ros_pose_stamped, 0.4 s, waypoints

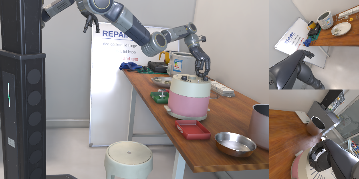R 550 -510 208, 0 0 -100, -37 -93 0, 19, tips 16 31 124, 24 65 125, 6 65 125, -10 40 62, -21 40 56. L 514 217 348, 0 0 -100, -100 0 0, 96, tips 15 12 123, 23 -106 124, 6 -106 125, -10 -40 66, -21 -39 60. Base. Camera -701 -907 460, 81 51 -28, 55 -83 9
right_pose: {position: {x: 0.5496, y: -0.5100, z: 0.2078}, orientation: {x: -0.982, y: 0.188, z: 0.002, w: 0.000}}
right_gripper: {position: 0.0189}
right_thumb: {thumb_x: 0.0158, thumb_y: 0.0311, thumb_z: 0.1237}
right_index: {index_x: 0.0236, index_y: 0.0650, index_z: 0.1249}
right_middle: {middle_x: 0.0058, middle_y: 0.0650, middle_z: 0.1254}
right_ring: {ring_x: -0.0097, ring_y: 0.0403, ring_z: 0.0616}
right_little: {little_x: -0.0211, little_y: 0.0397, little_z: 0.0558}
left_pose: {position: {x: 0.5135, y: 0.2174, z: 0.3481}, orientation: {x: 0.707, y: -0.707, z: -0.001, w: 0.001}}
left_gripper: {position: 0.0960}
left_thumb: {thumb_x: 0.0151, thumb_y: 0.0123, thumb_z: 0.1230}
left_index: {index_x: 0.0232, index_y: -0.1055, index_z: 0.1243}
left_middle: {middle_x: 0.0059, middle_y: -0.1062, middle_z: 0.1253}
left_ring: {ring_x: -0.0100, ring_y: -0.0403, ring_z: 0.0664}
left_little: {little_x: -0.0210, little_y: -0.0386, little_z: 0.0599}
base: {forward: 0.0000, left: 0.0000, turn_left: 0.000}

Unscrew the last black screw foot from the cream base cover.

right_pose: {position: {x: 0.5488, y: -0.5103, z: 0.2079}, orientation: {x: -0.972, y: -0.237, z: 0.002, w: 0.002}}
right_gripper: {position: 0.0037}
right_thumb: {thumb_x: 0.0165, thumb_y: 0.0410, thumb_z: 0.1207}
right_index: {index_x: 0.0230, index_y: 0.0604, index_z: 0.1236}
right_middle: {middle_x: 0.0059, middle_y: 0.0574, middle_z: 0.1224}
right_ring: {ring_x: -0.0097, ring_y: 0.0408, ring_z: 0.0573}
right_little: {little_x: -0.0212, little_y: 0.0408, little_z: 0.0532}
left_pose: {position: {x: 0.5133, y: 0.2173, z: 0.3483}, orientation: {x: 0.707, y: -0.707, z: -0.001, w: 0.001}}
left_thumb: {thumb_x: 0.0151, thumb_y: 0.0120, thumb_z: 0.1231}
left_index: {index_x: 0.0231, index_y: -0.1057, index_z: 0.1242}
left_middle: {middle_x: 0.0060, middle_y: -0.1062, middle_z: 0.1253}
left_ring: {ring_x: -0.0101, ring_y: -0.0405, ring_z: 0.0663}
left_little: {little_x: -0.0207, little_y: -0.0385, little_z: 0.0599}
